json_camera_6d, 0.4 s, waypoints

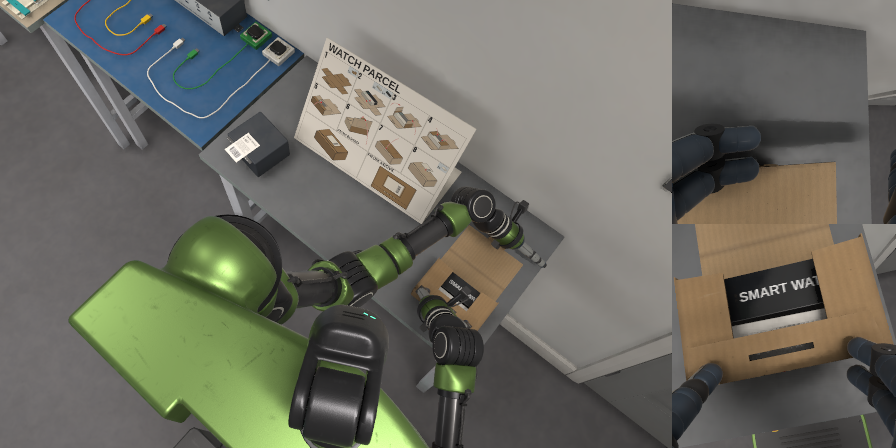R 247 196 1309, 29 6 95, 68 69 -25, 95, tips 0 -56 146, 12 56 147, -12 56 147. L 437 45 1418, 40 21 89, 69 57 -44, 95, tips 0 89 139, 12 -24 131, -12 -24 130. Base. Camera 1349, 1 -39 -92
{"right": {"position": [0.247, 0.196, 1.309], "rotation": [0.673, -0.721, -0.164, 0.679, 0.690, -0.249], "gripper": 0.095, "thumb": [0.000, -0.056, 0.146], "index": [0.012, 0.056, 0.147], "middle": [-0.012, 0.056, 0.147]}, "left": {"position": [0.437, 0.045, 1.418], "rotation": [0.608, -0.790, -0.081, 0.687, 0.575, -0.444], "gripper": 0.095, "thumb": [0.000, 0.089, 0.139], "index": [0.012, -0.024, 0.131], "middle": [-0.012, -0.024, 0.130]}, "base": [0.000, 0.000, 0.000]}

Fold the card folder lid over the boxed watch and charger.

{"right": {"position": [0.247, 0.200, 1.318], "rotation": [0.677, -0.721, -0.149, 0.685, 0.691, -0.233], "gripper": 0.080, "thumb": [0.000, -0.053, 0.147], "index": [0.012, 0.042, 0.148], "middle": [-0.012, 0.055, 0.146]}, "left": {"position": [0.425, 0.064, 1.427], "rotation": [0.606, -0.792, -0.068, 0.692, 0.568, -0.445], "gripper": 0.096, "thumb": [0.000, 0.089, 0.139], "index": [0.012, -0.023, 0.131], "middle": [-0.012, -0.025, 0.131]}, "base": [0.000, 0.000, 0.000]}
